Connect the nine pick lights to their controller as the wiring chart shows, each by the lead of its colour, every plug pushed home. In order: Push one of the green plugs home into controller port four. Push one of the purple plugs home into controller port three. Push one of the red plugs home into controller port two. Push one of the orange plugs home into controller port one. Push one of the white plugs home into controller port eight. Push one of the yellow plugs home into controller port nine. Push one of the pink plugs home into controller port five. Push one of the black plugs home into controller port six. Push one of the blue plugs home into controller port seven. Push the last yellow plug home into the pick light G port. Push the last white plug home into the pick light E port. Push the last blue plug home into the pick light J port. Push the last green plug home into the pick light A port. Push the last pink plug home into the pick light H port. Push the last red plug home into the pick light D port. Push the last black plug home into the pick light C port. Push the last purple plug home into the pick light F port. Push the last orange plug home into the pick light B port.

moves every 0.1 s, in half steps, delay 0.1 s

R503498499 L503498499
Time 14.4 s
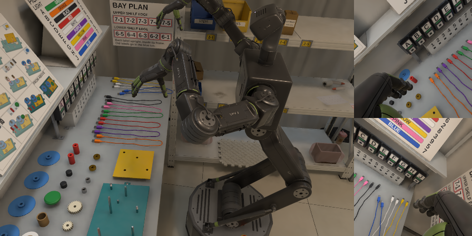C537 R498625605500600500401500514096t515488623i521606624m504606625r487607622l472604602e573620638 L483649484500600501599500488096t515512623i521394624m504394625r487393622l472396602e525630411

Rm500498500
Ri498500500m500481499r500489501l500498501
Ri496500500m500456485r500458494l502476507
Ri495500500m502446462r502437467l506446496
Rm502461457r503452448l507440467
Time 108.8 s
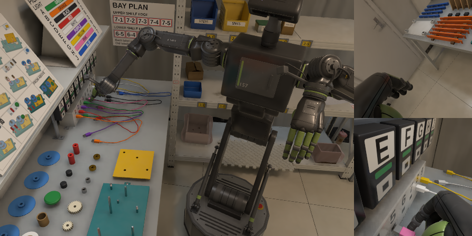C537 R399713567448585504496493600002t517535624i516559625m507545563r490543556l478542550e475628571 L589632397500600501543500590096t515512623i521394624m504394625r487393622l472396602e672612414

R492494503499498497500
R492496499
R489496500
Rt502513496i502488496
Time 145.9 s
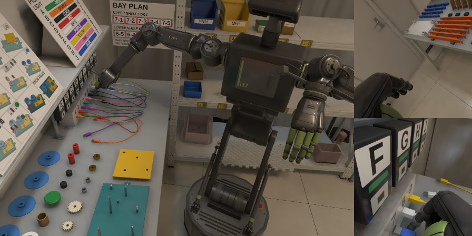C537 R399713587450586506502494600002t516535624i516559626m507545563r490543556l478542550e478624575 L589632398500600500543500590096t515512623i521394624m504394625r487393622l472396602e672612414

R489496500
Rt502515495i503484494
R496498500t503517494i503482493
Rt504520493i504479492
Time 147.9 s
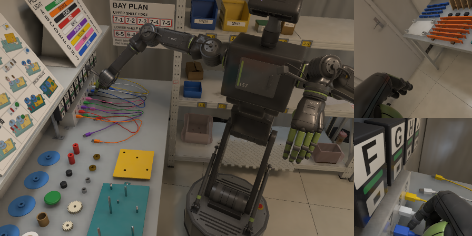C537 R400713587450586508510496599006t515532624i516563626m507544565r490541558l478541552e477625574 L589632397500600501543500590096t515512623i521394624m504394625r487393622l472396602e672612414

R500498500m499500505r500499505l500500502
Rm500499504r500499505l500500502
R504498501m500500502r500499504
Rt500506500i500494500m500500502r500500503l501499504
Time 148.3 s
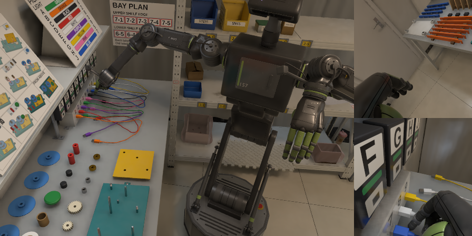C537 R400713587450586508510496599007t515531625i516563626m506543572r490540564l478540556e477625574 L589632398500600500543500590096t515512623i521394624m504394625r487393622l472396602e672612414

R504498501
Rt500506500i501493500
Rt501505498i501493498
Rt502517493i503481492m500500498r500500497l500501498
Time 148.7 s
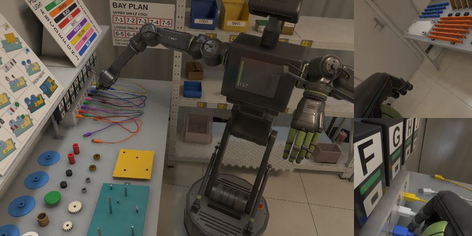C537 R400714587450586508510496599002t515535625i515559627m506543574r490540567l479539559e477625574 L589632398500600500543500590096t515512623i521394624m504394625r487393622l472396602e672612414

R502498501t504529487i506471485m500500497l501500497
R498496499t505533484i507468482m500500497r500500497l501500497
R487496495m500500497r500500497l501500497
R478496489m500500497r500500497
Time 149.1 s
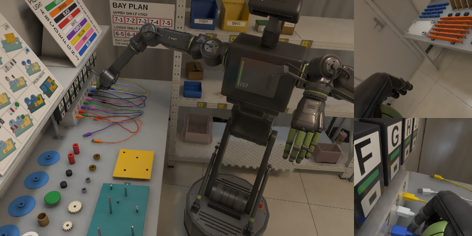C537 R400714588450586509510496599000t514539623i516555625m506544571r490540564l479539557e477625574 L589632398500600500543500590096t515512623i521394624m504394625r487393622l472396602e672612414

R474496485t506528486m500500497r500500497l500500498
R471496486m500500497r500500497l500500498
R470498488
R472498489i507467483m500500497r500501497l500501498
